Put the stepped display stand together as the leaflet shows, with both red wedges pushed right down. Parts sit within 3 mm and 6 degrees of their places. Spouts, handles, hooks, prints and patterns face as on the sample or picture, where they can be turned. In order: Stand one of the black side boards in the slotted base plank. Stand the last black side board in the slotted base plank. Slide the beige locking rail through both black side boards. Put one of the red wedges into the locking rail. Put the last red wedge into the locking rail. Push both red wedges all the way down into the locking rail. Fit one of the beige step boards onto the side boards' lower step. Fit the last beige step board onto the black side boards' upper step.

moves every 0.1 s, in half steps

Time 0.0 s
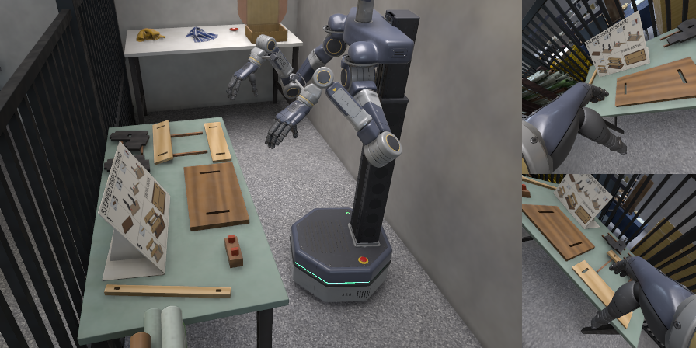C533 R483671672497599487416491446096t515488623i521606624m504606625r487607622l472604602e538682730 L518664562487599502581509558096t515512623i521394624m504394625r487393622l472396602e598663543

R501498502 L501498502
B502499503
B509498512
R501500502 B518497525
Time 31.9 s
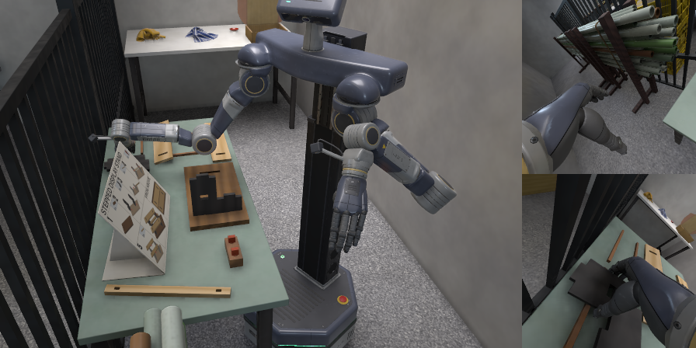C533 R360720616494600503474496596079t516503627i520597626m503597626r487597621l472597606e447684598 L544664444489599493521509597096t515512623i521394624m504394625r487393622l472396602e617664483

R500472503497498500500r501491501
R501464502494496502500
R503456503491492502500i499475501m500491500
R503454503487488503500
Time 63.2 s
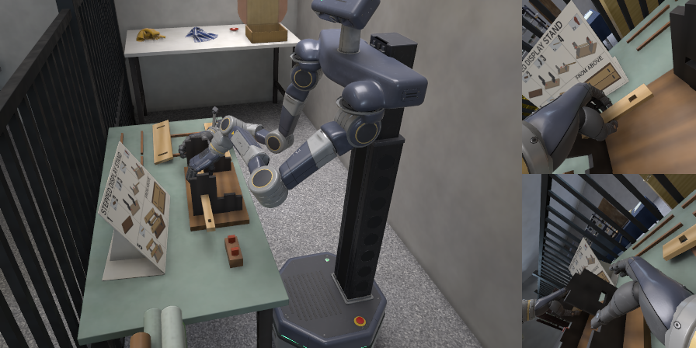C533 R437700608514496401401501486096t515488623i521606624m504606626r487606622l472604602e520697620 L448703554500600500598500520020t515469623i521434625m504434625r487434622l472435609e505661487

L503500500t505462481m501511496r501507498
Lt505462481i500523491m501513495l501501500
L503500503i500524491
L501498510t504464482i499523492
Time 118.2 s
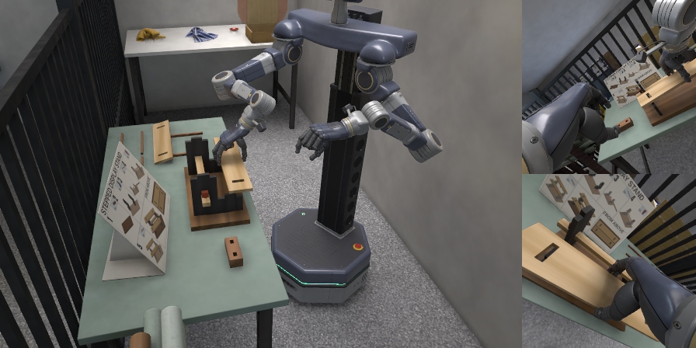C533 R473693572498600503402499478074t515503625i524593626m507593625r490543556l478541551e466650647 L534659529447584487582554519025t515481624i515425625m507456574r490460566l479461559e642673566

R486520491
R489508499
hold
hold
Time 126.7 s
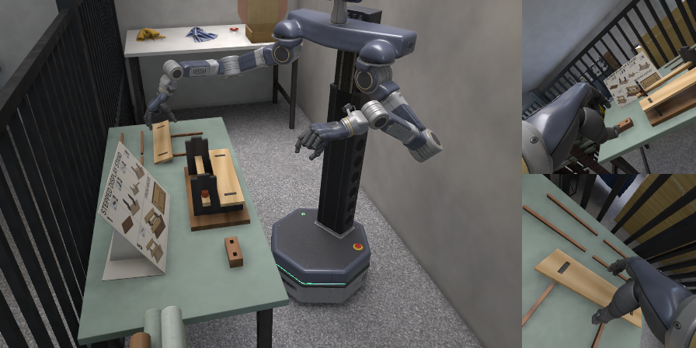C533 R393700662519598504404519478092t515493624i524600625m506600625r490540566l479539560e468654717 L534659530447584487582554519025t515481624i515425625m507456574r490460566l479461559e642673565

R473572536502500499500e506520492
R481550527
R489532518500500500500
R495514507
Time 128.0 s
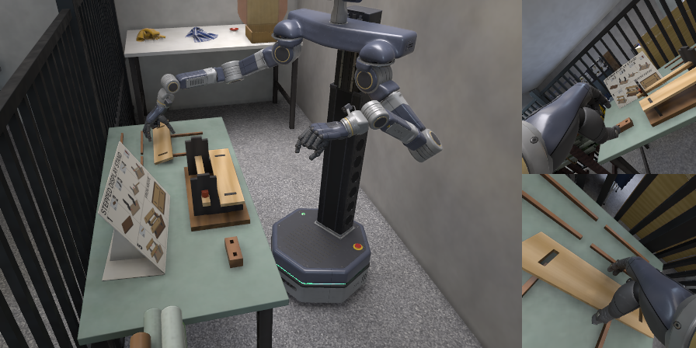C533 R389716666521598504405521478092t515493624i524600625m506600625r490540566l479539560e469660714 L534659530447584487582554519025t515481624i515425625m507456574r490460566l479461559e642673566

R503530500
R503520500
R503508500
R501502502
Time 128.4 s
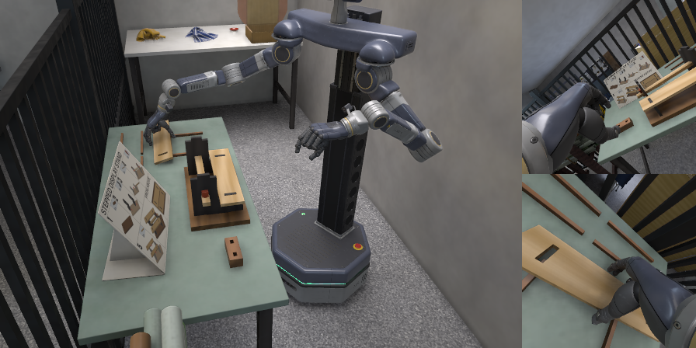C533 R389721666520598505405520478092t515493624i524600625m506600625r490540566l479539560e470662713 L534659530447584487582554519025t515481624i515425625m507456574r490460566l479461559e642673566

hold
hold
Rt500504500i500496500m500495501
Rt500511500i500490500m500494500
Ri500495500
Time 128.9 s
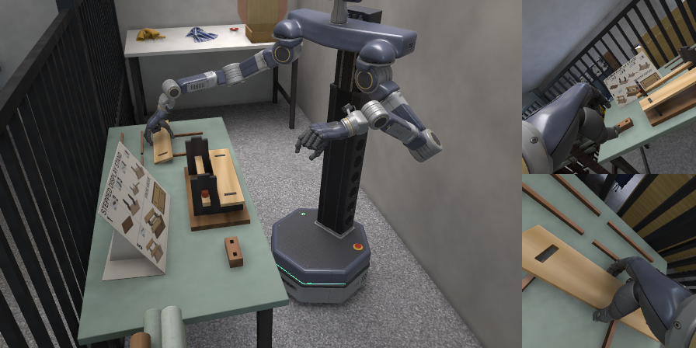C533 R389721666520598505404520478080t516500625i524594626m506595625r490540566l479539560e470662713 L534659530447584487582554519025t515481624i515425625m507456574r490460566l479461559e642673566

Rt499503500i500496500m500495500
Rt500505500i500496500m500496500r500500499
Rt501523500i499487501m500488500r500500497l500500498
Rt502539496i499480500m499482498
Rt502540495i498480500m499482498r500500497l501500497
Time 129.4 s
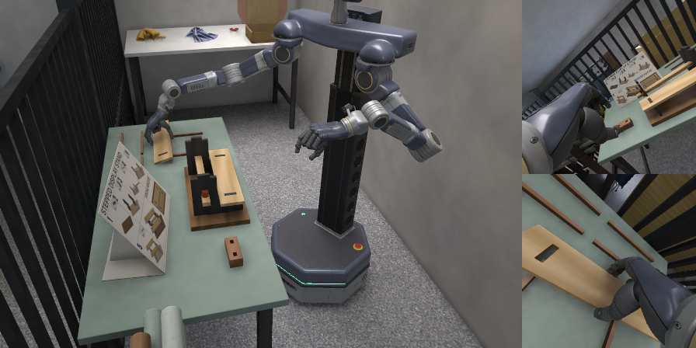C533 R389721666520598505405520478074t515503625i524592625m506592625r490540564l479539558e470662713 L534659530447584487582554519025t515481624i515425625m507456574r490460566l479461559e642673566

R503498500t502537495r500500497l501501497
R506496500t502533496m500483498r500500497
R506492500500500503500t502530497i499482500m500484499r500500497l500500498
R510486502500500506500t501528498i500483500m500485499r500500497l500500498
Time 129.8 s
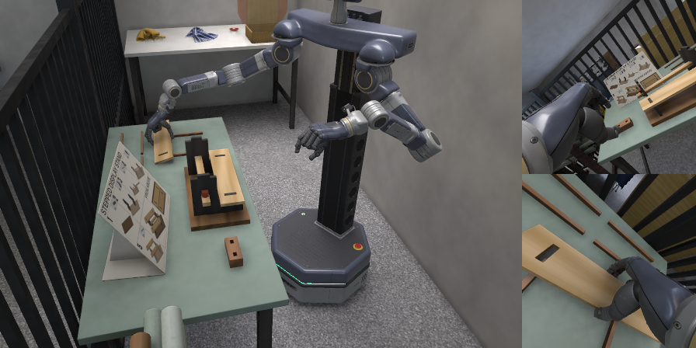C533 R390720666519598505404519478074t515503625i523592625m506592625r491540560l479539555e470663713 L534659530447584487582554519025t515481624i515425625m507456574r490460566l479461559e642673566

R514480501498500510500t501526498i500485500m500487499l500500498
R520480501496500511500t501524499i499486500m500488499r500501497l500501498e522506528
R525478502496500514500t501522499i499487500m500489499l500501498
R528480502496500517500t501521499i499488500m500490499
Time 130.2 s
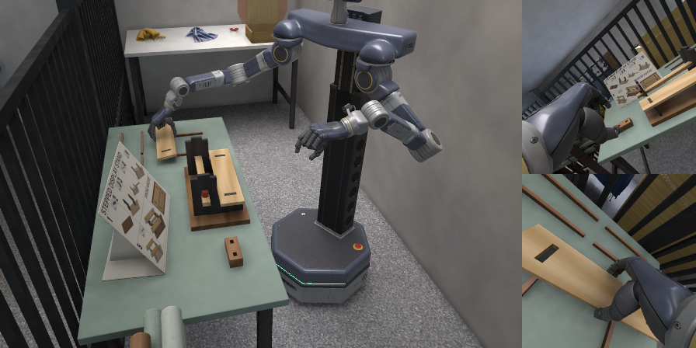C533 R394716667509600502403510478075t515502625i524592625m506592625r491541557l479540552e475665719 L534659530447584487582554519025t515481624i515425625m507456574r490460566l479461559e642673566

R530482501496500520500r499501499l500501499
R528484502495500518500t501520500i499489501l500501499
R525486502496500517500t501519500i499490501m500491500r499501499
R518490500496500511500t501518500m500492500r500501499l500501499
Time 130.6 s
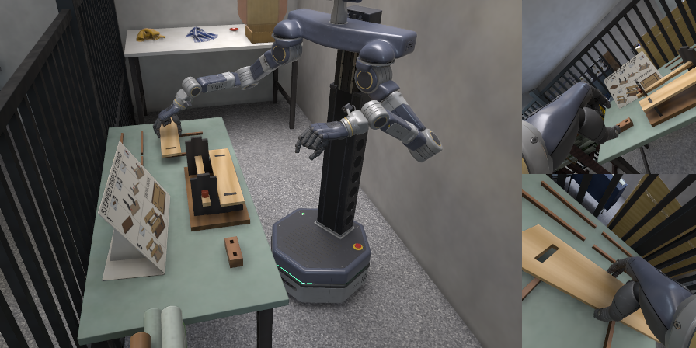C533 R399714667496600499403496478075t515502624i524592626m506592625r490541556l478541551e485670724 L534659530447584487582554519025t515481624i515425625m507456574r490460566l479461559e642673565

R513492499498500507500t501520500r500502499
Rt501523499i499488500m500490499
Rt501524499m500489499
R503496500i499487500
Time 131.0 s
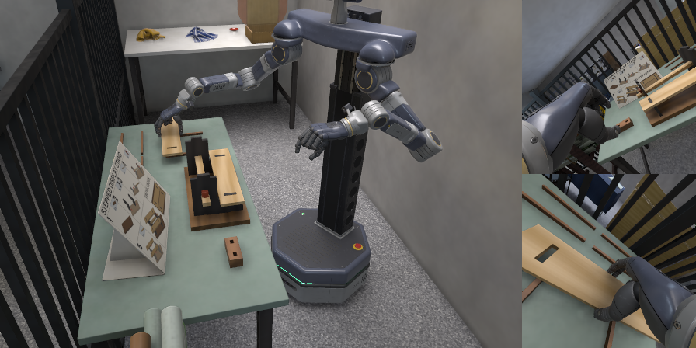C533 R399714666494600499403494478075t515502624i523592625m506592625r490543556l478542551e487672725 L534659530447584487582554519025t515481624i515425625m507456574r490460566l479461559e642673565

R503496500
Rt501522499i500488500m500490499
hold
R503498500t501521500i499489501
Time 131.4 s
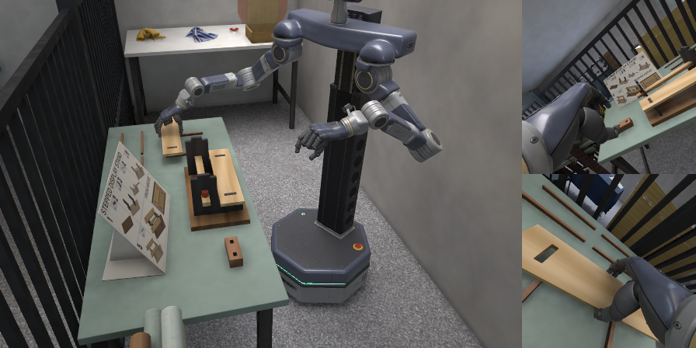C533 R400713666494600499403494478075t515502624i524591625m507592625r490543556l478542551e487672725 L534659530447584487582554519025t515481624i515425625m507456574r490460566l479461559e642673566

Rt501520500i499490501m499491500
Rt501519500m499492499
Rt501521500
Rt502524499i499488500m500490499
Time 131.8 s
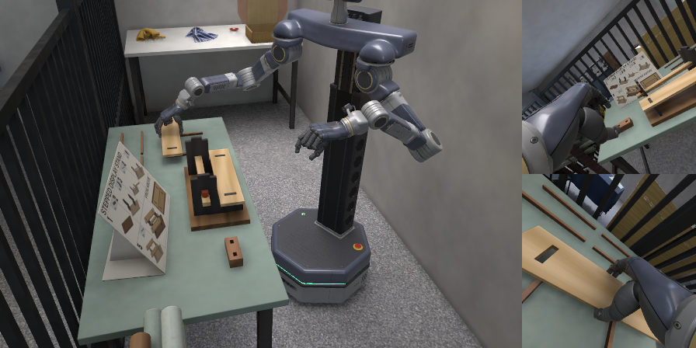C533 R400713666494600499403494478075t515502624i524592626m506592625r490543556l478542551e487672725 L534659530447584487582554519025t515481624i515425625m507456574r490460566l479461559e642673566

hold
R503492497t502525499m500489499
R506480492t501524499
R510460484t501523499m500490499
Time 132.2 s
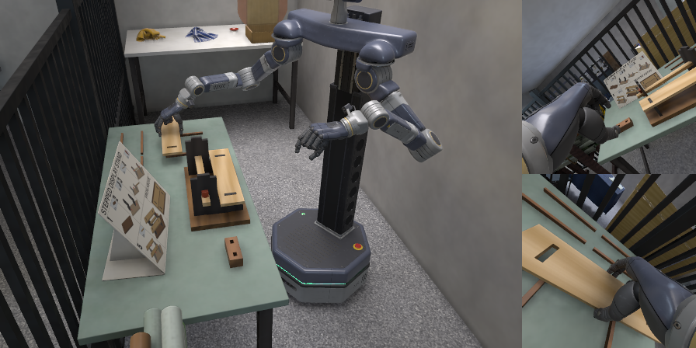C533 R400712665494600499403494478075t516502624i523592625m506592625r490543556l478542551e487672725 L534659530447584487582554519025t515481624i515425625m507456574r490460566l479461559e642673566

R513440475t501522499e477476501
R516424467t501522500m500491500e469468501
R520412462t500521500i500489501e462466496
R523408459e460464490
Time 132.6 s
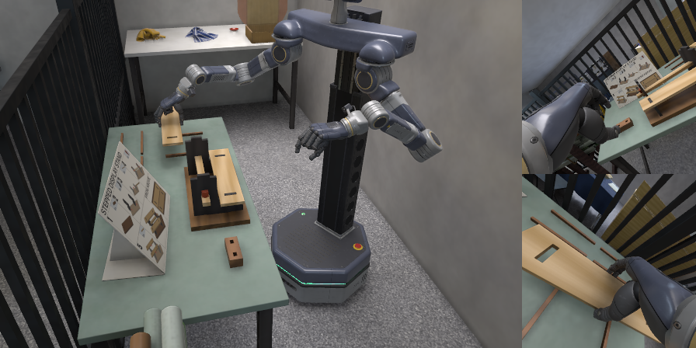C533 R404694658494600499403494478075t516502625i524592626m506592625r490543556l478542551e481666725 L534659530447584487582554519025t515481624i515425625m507456574r490460566l479461559e642673565

R521406460t500522499i499489500e456458486
R520408459t501526499i499487500m500488499e454454481
R521410457t502529498i499485500m500487499e455454476
R526422451t502528498i499486500e457458469
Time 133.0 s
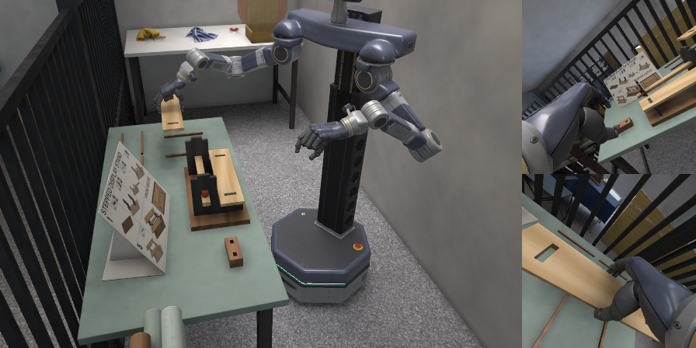C533 R408675648494600499403494478075t515502625i524592626m507592625r490543556l478542551e471656721 L534659530447584487582554519025t515481624i515425625m507456574r490460566l479461559e642673566

R531442438t502527499e459464462
R535464427t502526499m499488499e461474452
R540480418497500500500t501525499i499487500m499489499e464482444
R543492412e467488435
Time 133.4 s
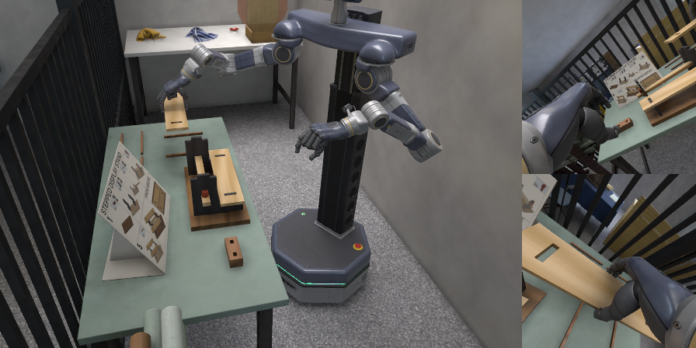C533 R415669634494600498403494478075t515502625i524591625m506592625r490543556l478542551e463650711 L534659530447584487582554519025t515481624i515425625m507456574r490460566l479461559e642673565

R544496411m500489499e470488426
R546498410500502500500e473488420
R546498410e477486416
R546498410e483488414
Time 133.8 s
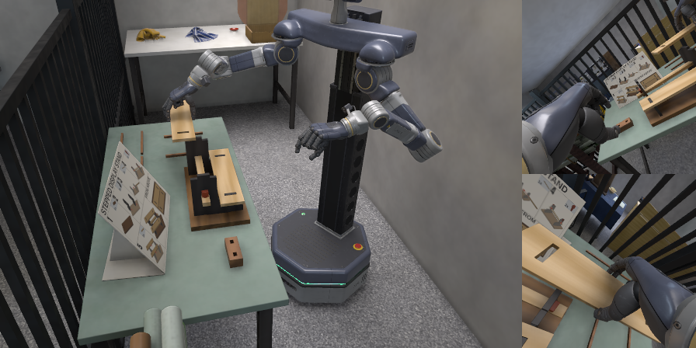C533 R425669611494600498402494479075t515502625i524592625m506592625r490543556l478542551e457648694 L534659530447584487582554519025t515481624i515425625m507456574r490460566l479461559e642673566

R544498411e487486413
R543498409e493484410
R543496409e500484409
R544496411e508488408
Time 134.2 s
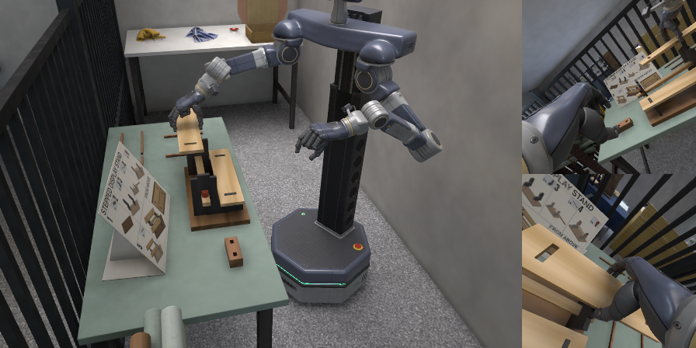C533 R433669593494600498402494479075t515502625i524592625m506592625r490543556l478542551e456645675 L534659530447584487582554519025t515481624i515425625m507456574r490460566l479461559e642673566

R544496411e513486409
R543498412497500500500e519484412
R543502415e524484415
R536506429e524490431
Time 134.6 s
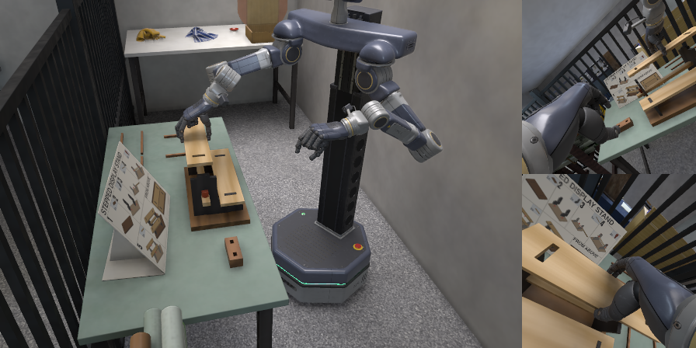C533 R444669571495600497402494479075t515502625i524592625m506592625r490543556l478542551e459641656 L534659529447584487582554519025t515481624i515425625m507456574r490460566l479461559e642673566

R528514447e522496449
R518518469
R508516488
R502510499
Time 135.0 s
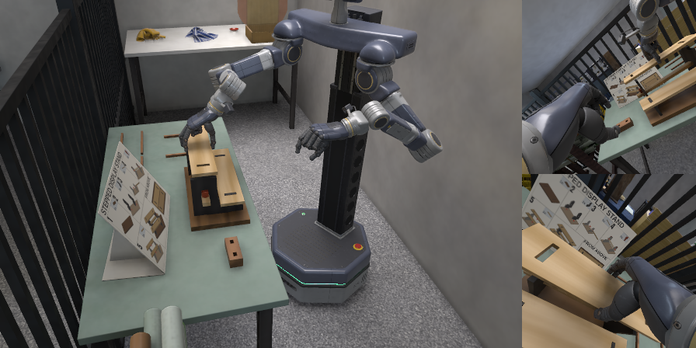C533 R447673565494600497402494479075t515502625i524592625m506592625r490543556l478542551e463642648 L534659529447584487582554519025t515481624i515425625m507456574r490460566l479461559e642673566

R500504503
hold
hold
hold
hold
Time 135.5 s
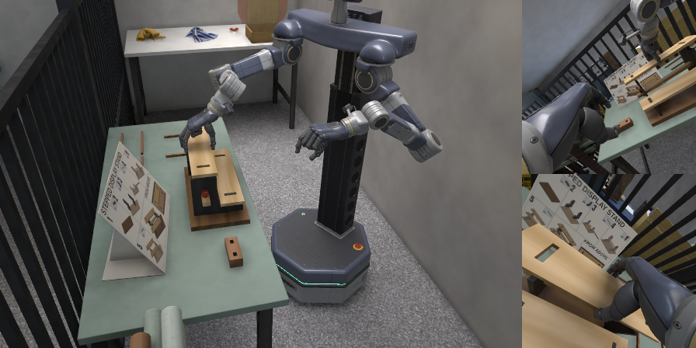C533 R447674565494600497402494479075t515502625i524592625m506592625r490543556l478542551e463642648 L534659529447584487582554519025t515481624i515425625m507456574r490460566l479461559e642673566

hold
R498496504
hold
hold
R501496504
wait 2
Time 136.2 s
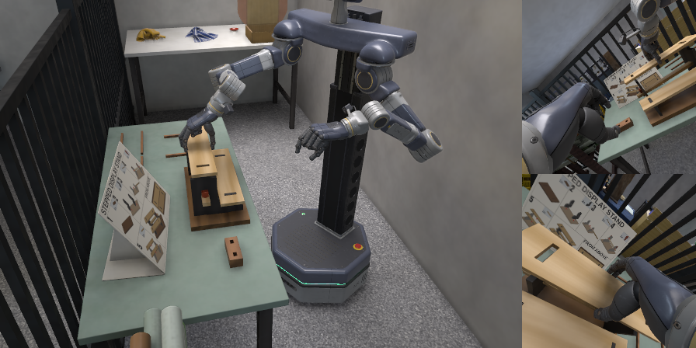C533 R446674565494600497402494479075t515502625i524592625m506592625r490543556l478542551e463642648 L534659529447584487582554519025t515481624i515425625m507456574r490460566l479461559e642673566

R500500503501502502500
R500504503503502500500
R500506503506500500500
R501508504
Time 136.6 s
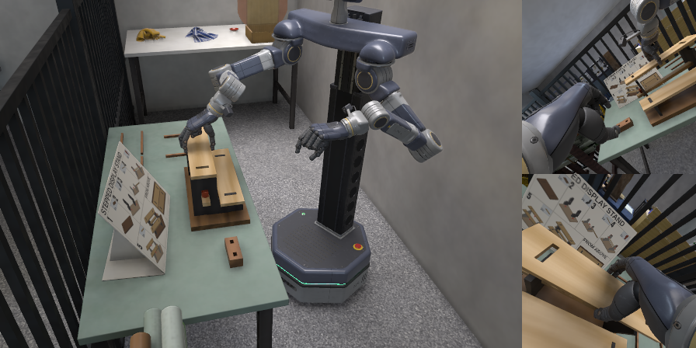C533 R446675565494600500402494480075t515502625i524592625m506592625r490543556l478542551e463642647 L534659529447584487582554519025t515481624i515425625m507456574r490460566l479461559e642673566

R501506504503500500500
R500504503
R500502503
hold
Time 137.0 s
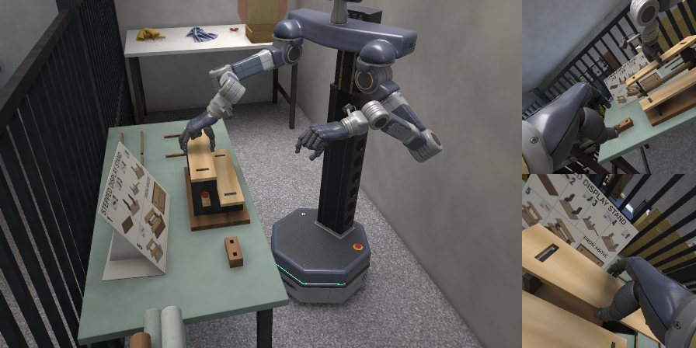C533 R446676565494600501402494480075t515502625i524592625m506592625r490543556l478542551e464643647 L534659529447584487582554519025t515481624i515425625m507456574r490460566l479461559e642673566

hold
hold
R501498502
R501500502
R501502502
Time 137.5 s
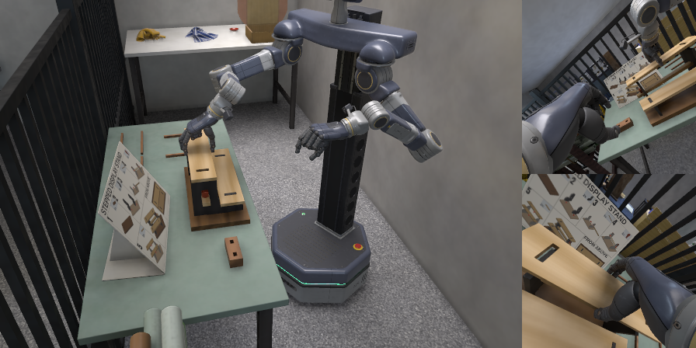C533 R446677565494600501402494480075t515502625i524592625m506592625r490543556l478542551e464643647 L534659529447584487582554519025t515481624i515425625m507456574r490460566l479461559e642673566

R501506502
R503508503
R501510504
R500512503
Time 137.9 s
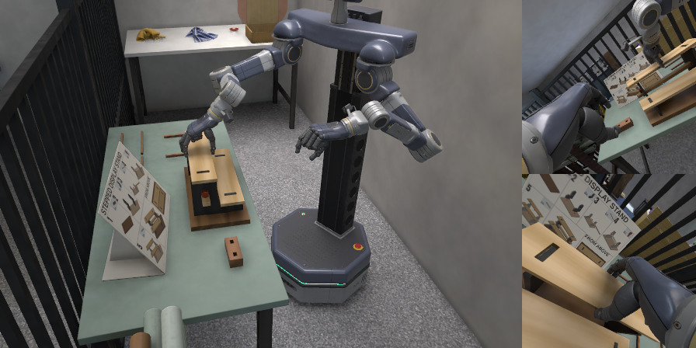C533 R446679565494600501402494480075t515502625i524591625m506592625r490543556l478542551e464644647 L534659529447584487582554519025t515481624i515425625m507456574r490460566l479461559e642673566

R500512503
R500508503t501524499i500488500m500490498
R500504503
hold
Rt501522499m500490499
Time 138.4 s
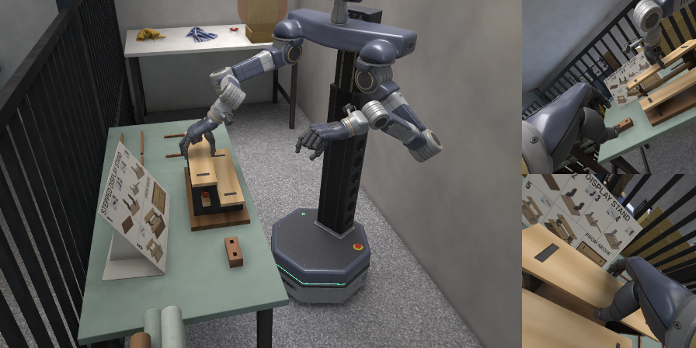C533 R446681565494600501402494480075t515502625i524592625m506592625r490543556l478542551e464645648 L534659529447584487582554519025t515481624i515425625m507456574r490460566l479461559e642673566

Rt501521500i499489501m500491500
Rt501520500
Rt500515501i499492501m500494500
Rt500505500i500497500m500498500
Rt500499500i500501500m500501500
Rt500498500i500502500m500502500
R501498504t500497500i500503500m500503500
R501490504t500496500i500504500m500504500
R501480504t500492500i500506500m500508500r500498504l500498504
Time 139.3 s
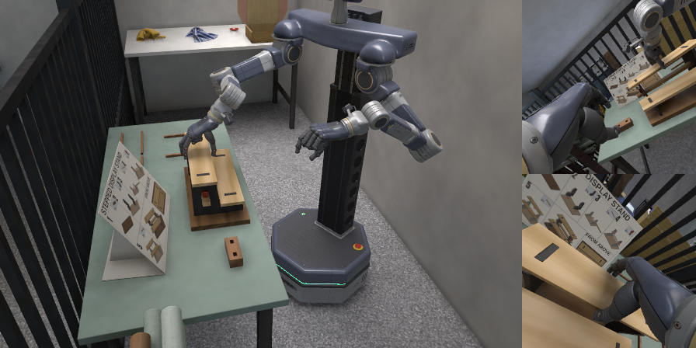C533 R446681565494600501402494480083t515498624i524596625m507596625r490543556l478542551e464645648 L534659529447584487582554519025t515481624i515425625m507456574r490460566l479461559e642673566

R502468509i500506500r500499504l500499503
R507458517i500505500r500498507l501498506e490476506
R513448533i500502500r500500504l500500503e485478519
R518444548r500500504l500500503e484484524
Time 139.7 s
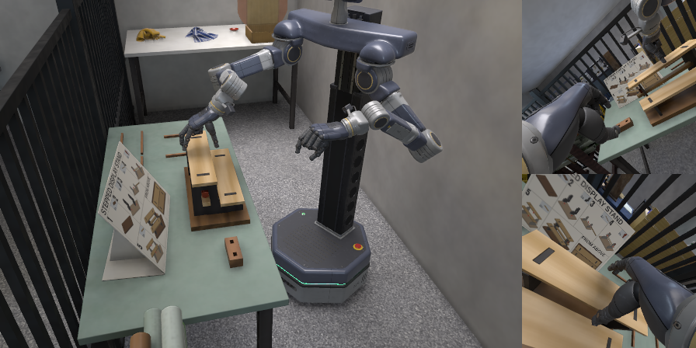C533 R448672569494600501402494480096t515491624i524603625m507602625r490541562l478540556e462641649 L534659529447584487582554519025t515481624i515425625m507456574r490460566l479461559e642673566

R523442560r500500502l500500502e482486531
R525444565r500500502
R526448563e482478534
R523454557r500499501l501500501e481462536
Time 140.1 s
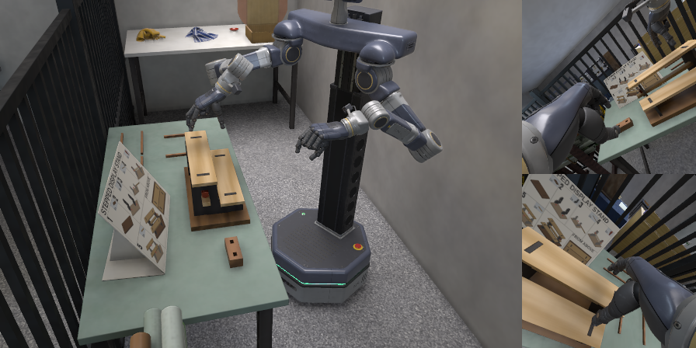C533 R452661580494600500402494480096t515491624i524602625m507602625r490541564l478540558e458638657 L534659530447584487582554519025t515481624i515425625m507456574r490460566l479461559e642673566

R517466544r500499501e484460530
R511478528e490472519
R506488513r500500501l500499501
R502496506
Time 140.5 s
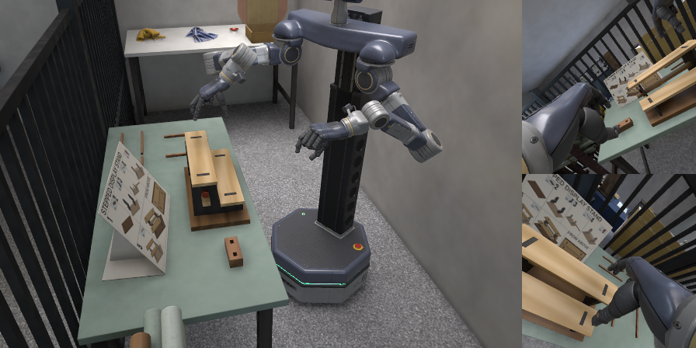C533 R456655588494600501402494480096t515491624i524602625m507602625r490540566l479540559e456631661 L534659530447584487582554519025t515481624i515425625m507456574r490460566l479461559e642673565

hold
hold
hold
hold
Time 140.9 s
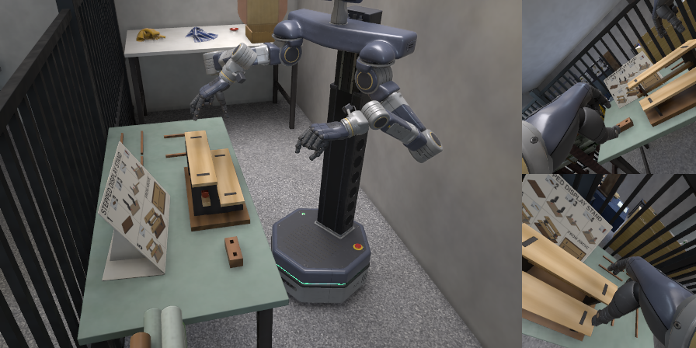C533 R456655588494600501402494480096t515491624i524602625m507602625r490540566l478539560e456631661 L534659529447584487582554519025t515481624i515425625m507456574r490460566l479461559e642673565

hold
hold
hold
hold
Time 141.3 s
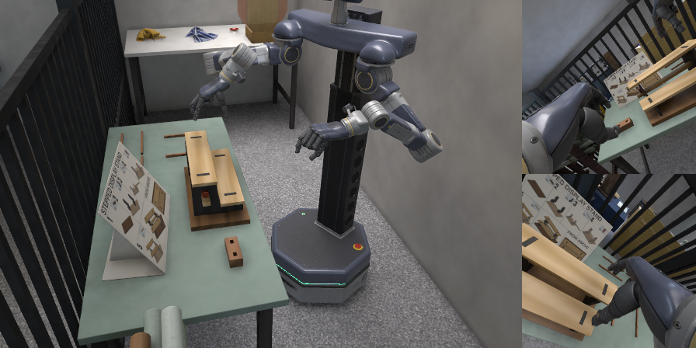C533 R456655588494600501402494480096t515491624i524602625m507602625r490540566l478539560e456631661 L534659529447584487582554519025t515481624i515425625m507456574r490460566l479461559e642673565

done
